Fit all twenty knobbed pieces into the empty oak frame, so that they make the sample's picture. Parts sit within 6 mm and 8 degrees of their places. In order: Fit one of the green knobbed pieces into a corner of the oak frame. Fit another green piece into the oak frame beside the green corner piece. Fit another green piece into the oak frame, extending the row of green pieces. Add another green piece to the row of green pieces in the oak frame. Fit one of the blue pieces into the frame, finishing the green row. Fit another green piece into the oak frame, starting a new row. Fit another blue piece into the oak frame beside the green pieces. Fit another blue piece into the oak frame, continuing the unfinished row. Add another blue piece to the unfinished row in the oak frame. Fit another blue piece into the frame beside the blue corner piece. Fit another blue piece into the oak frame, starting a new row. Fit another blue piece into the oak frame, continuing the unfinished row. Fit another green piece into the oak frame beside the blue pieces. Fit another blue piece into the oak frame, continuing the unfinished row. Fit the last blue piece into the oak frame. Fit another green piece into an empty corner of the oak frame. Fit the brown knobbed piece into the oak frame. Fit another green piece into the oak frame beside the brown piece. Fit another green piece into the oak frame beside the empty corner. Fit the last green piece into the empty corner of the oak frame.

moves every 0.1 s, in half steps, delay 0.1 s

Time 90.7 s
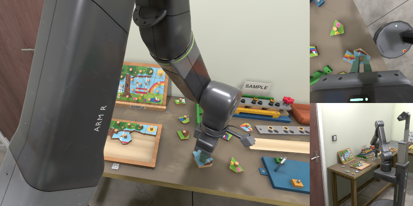C537 R539623338501600500446500416011e493488312

R465498520502462501500
R465498520502462501500
R463498519500462500500
R463498519500462500500
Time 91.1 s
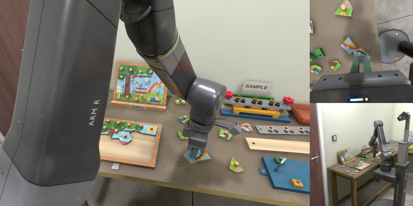C537 R533623342500600500469500405011e489487314

R465498520500462500500
R465500520500464500500
R465500520500464500500
R463498519500462500500
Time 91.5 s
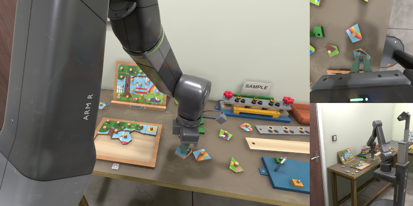C537 R524623347500600500501500400011e484487316

R463498519500462500500
R465498520500462500500
R465498520500462500500
R465500520500462500500
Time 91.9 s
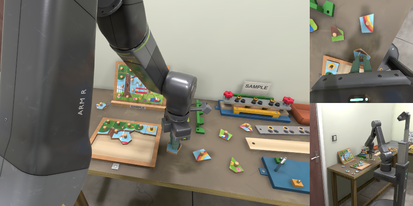C537 R516623352500600500529500404011e480486318

R465500520502462501500
R466498518502462501500
R466498518500462500500
R465498520500462500500
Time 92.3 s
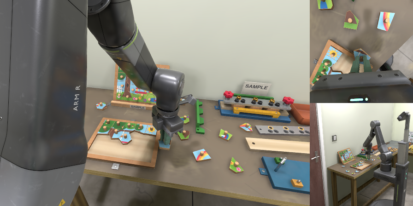C537 R509623356500600501555500417011e475486319

R465500520500462500500
R465500520500464500500
R463498519500464500500
R463498519500462500500
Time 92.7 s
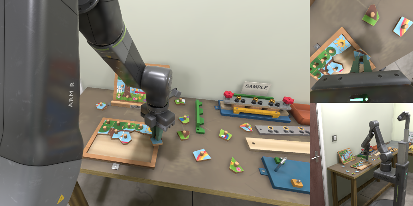C537 R501623361500600500577500436011e471486321

R466498518500462500500
R466500518500462500500
R465498520500462500500
R465498520500462500500
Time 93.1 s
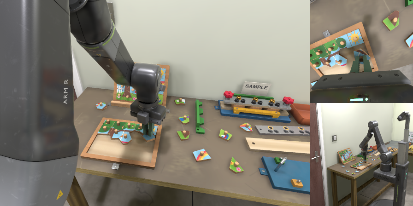C537 R495623365500600500590500457011e467486323

R467498519502462501500
R468500517502462501500
R472500515500462500500
R477500510500462500500
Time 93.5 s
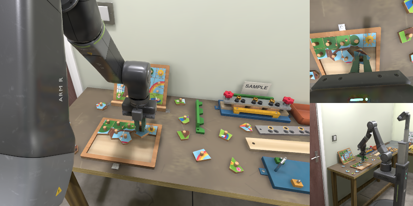C537 R487623370500600501599500488011e463487324

R485502508500464500500
R491506504500464500500
R496514500500462500500
R498522499500464500500
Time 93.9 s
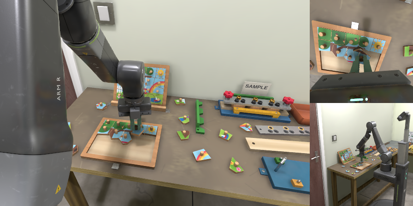C537 R483624372500600500599500516011e461488326

R501520498500474500500
R501512498500484500500
R499504497500492500500
R499502497
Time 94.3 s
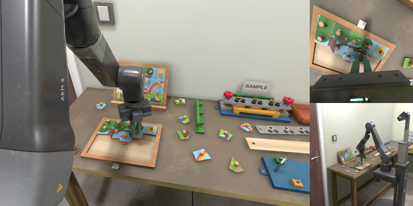C537 R483628372500600500593500536011e461490329

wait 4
R501498498
hold
R501498498
hold
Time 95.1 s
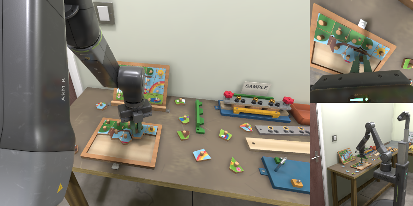C537 R483628372500600500593500537011e461490329

hold
R501502498
R502506496
R501510498
R499512497
R498512499
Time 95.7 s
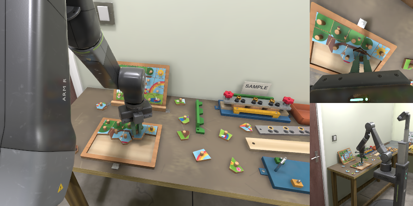C537 R483630372500600500593500537011e462491331

R497510501
hold
hold
hold
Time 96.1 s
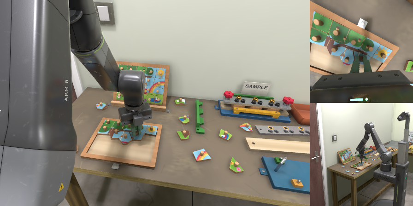C537 R483632372500600500593500537011e462492332

R499500497500500500512
hold
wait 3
R500498500
hold
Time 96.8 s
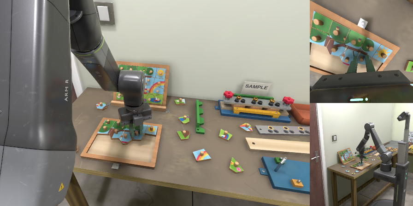C537 R483632372500600500593500537023e462492333

hold
hold
R499482497
R502466496
R510464494
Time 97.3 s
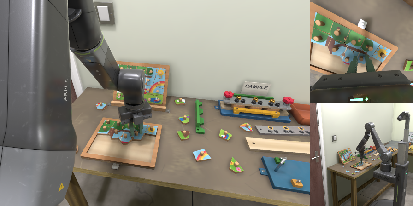C537 R483630372500600500593500537023e462491332

R523472492
R545484483
R565492476
R582498469
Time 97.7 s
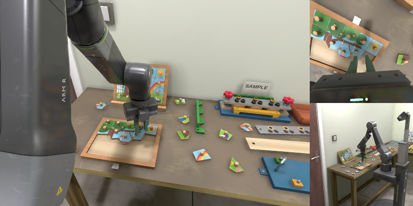C537 R490625369500600500593500537023e464488326

R593500465
R597500463500502500500
R597498463
R596498465
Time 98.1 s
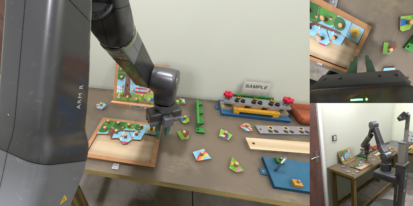C537 R510625362499600500593501536023e475489324

R596498465
R594500464
R591500465
R579500470
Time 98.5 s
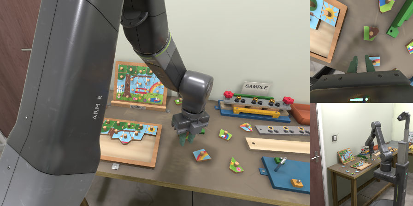C537 R529625356499600500593501536023e487491321

R561502475501502498500
R537510486
R517514493
R505514496
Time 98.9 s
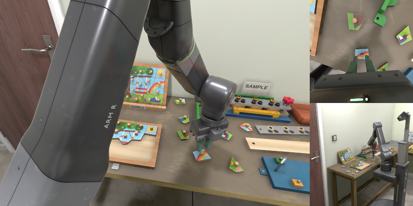C537 R543626351499600501593500536023e496493320

R499510497
R498504499
hold
hold
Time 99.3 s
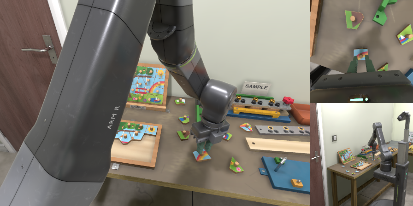C537 R544628351500600500593500536023e497495321

hold
hold
hold
R496498500
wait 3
R498510499
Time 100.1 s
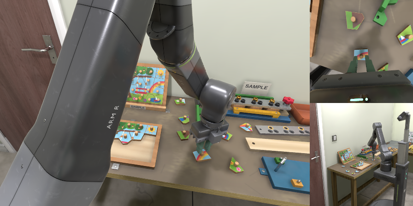C537 R543628351500600500593500536023e497495321

R498522499
R498524499
R496518498
R497510496
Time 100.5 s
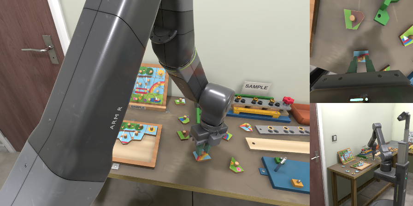C537 R543632351500600500593500536023e499497323

hold
R498498499
R498498499500500500477
R498498499
hold
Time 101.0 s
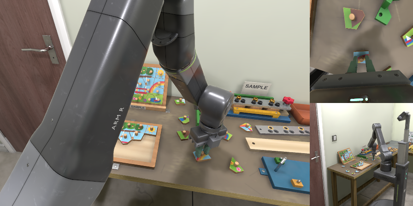C537 R543634351500600500593500536023e499498324

hold
hold
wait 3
R498478499
R496460500500502500500
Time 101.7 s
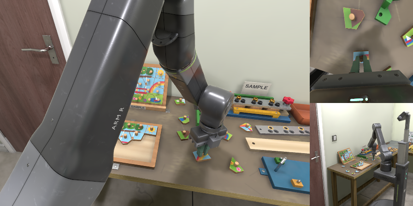C537 R543633351500600500593500536011e499498324

R487450502500508500500
R475454505500512500500
R454468514500516500500
R434484522500520500500
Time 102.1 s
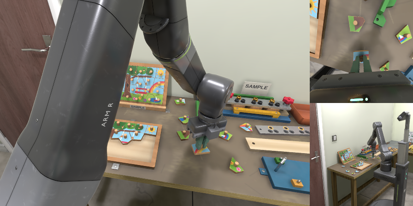C537 R540624352500600500596500529011e494492319

R418494527500520500500
R410498529500520500500
R407500530500520500500
R408498533500520500500
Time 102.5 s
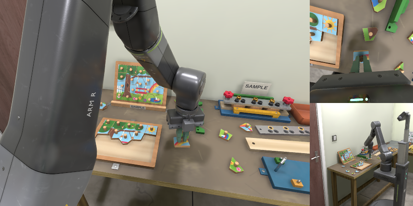C537 R522623358500600500599500514011e484489321

R409498531502520501500
R410500529502520501500
R422502524502520501500
R437508521499520502500
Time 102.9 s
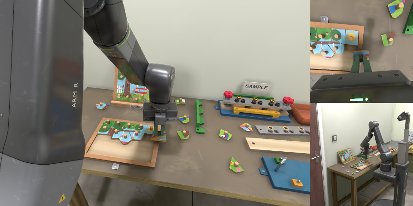C537 R503623365501600500600499499011e473487323

R461516513499520502500
R481522506500518500500
R493518501502514501500
R498512499502508501500
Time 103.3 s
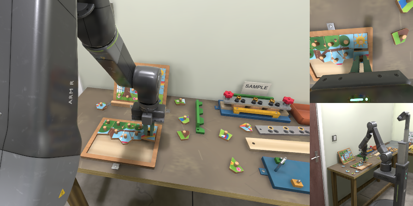C537 R495627368500600500599500485011e468489327

R499506497500504500500
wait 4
R501498498
hold
R501500498
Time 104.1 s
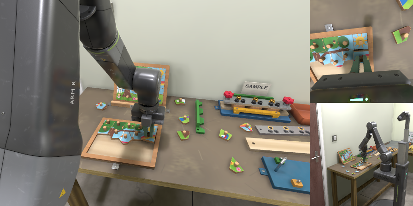C537 R495628368500600500598500483011e468490328

hold
R501498498
hold
R499498497
R499502497
R499506497
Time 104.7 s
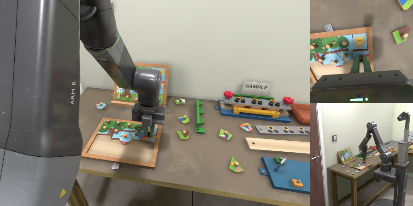C537 R495628368500600500598500482011e469490328

R499510497
R500512500
R500512500
R500510500
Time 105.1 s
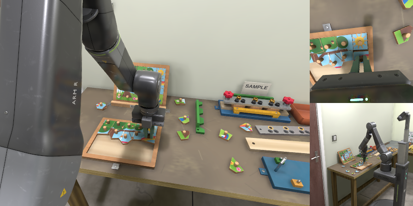C537 R495630368500600500598500483011e469491330

hold
hold
hold
R500498500500500500513
hold
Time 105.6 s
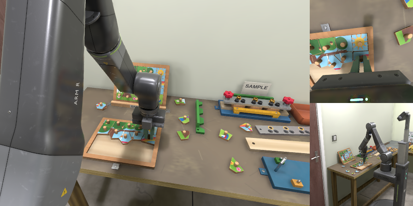C537 R496632368500600500598500482011e469492331

hold
R499500497
hold
hold
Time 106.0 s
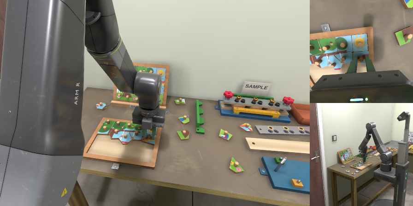C537 R496632368500600500598500482024e469492331

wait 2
R499482497
R498466499
R488462496
R476472494
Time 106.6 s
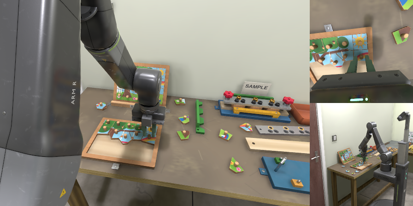C537 R495627368500600500598500482024e469490328

R455484490
R434494488
R415498485
R403500483
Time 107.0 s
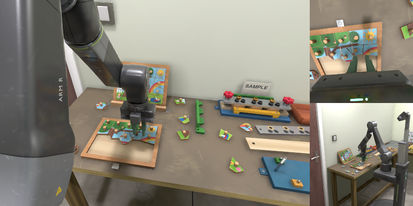C537 R484625366500600500598500482024e463487324

R398500480
R398498480
R399498481502498501500
R399500481
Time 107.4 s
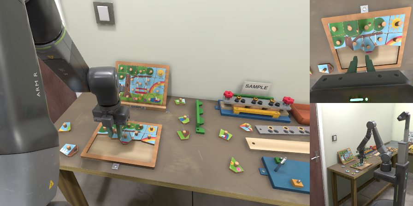C537 R465625362501600500598499482024e451484321

R398500482
R398500482
R399498481
R403498483
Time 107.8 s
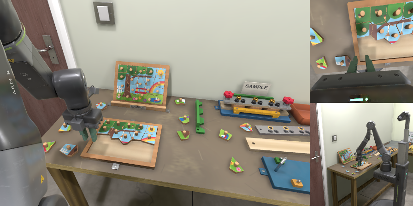C537 R443625359501600501599499483024e439483317

R419502487
R439506488
R461510493499498502500
R480514496
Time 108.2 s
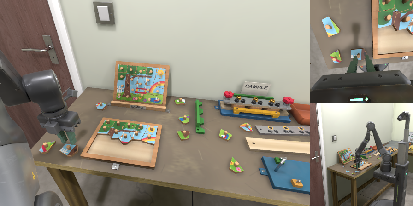C537 R424626355501600501599499484024e429484313

R494514499
R500510500
R503504499
R501502498
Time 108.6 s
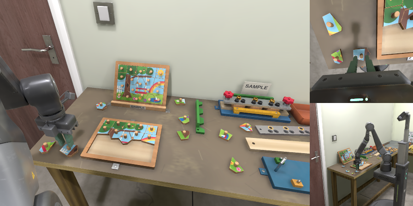C537 R423628355501600500599499484024e427486316

R501500498
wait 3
R503498499
hold
R503500499
hold
hold
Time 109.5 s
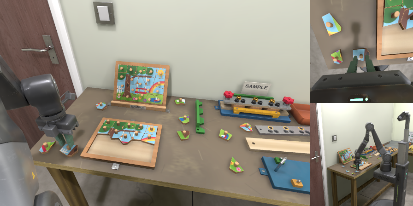C537 R423628355500600500599500484024e427486316

hold
R501510498
R500522500
R500524500
R500518500
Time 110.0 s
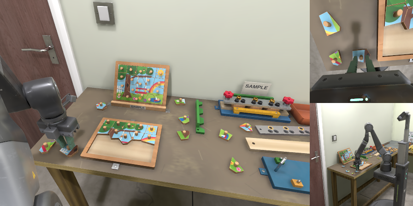C537 R423632355501600500599499484024e425487318

R504510497
hold
hold
R501498498500500500477
